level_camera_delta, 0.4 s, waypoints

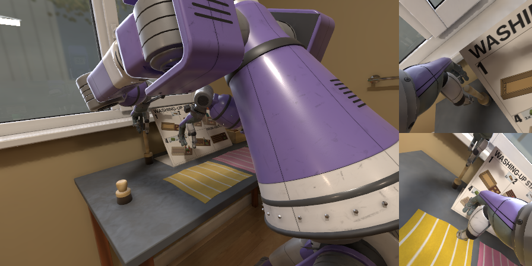R -63 212 788, 0 100 0, -65 0 76, 52, tips 15 13 124, 24 80 125, 7 80 126, -10 40 66. L -282 161 911, 0 100 0, 67 0 -74, 42, tips 15 -18 124, 24 -75 125, 6 -75 125, -10 -40 66. Base. Camera 329, -2 21 98, 100 8 0

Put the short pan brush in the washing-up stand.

R500500500500500500501t500500500i500500500r500500499 L501519501500501500499t500500500i500500500m500500500r500500500 B500500500
